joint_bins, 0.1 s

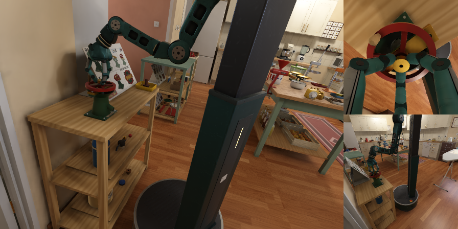R joints -42 11 99 9 -71 167, 384 297 168, -1 0 -100, -57 -82 0, 23, tips 0 -19 152, 18 10 152, -17 10 152. Torso joints 829. Base. Camera -400 632 438, 62 -65 -43, -67 -73 15

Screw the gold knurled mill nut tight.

128 128 128 128 128 128 41 128 128 128 128 128 128 128 129 128 128 128 128 128
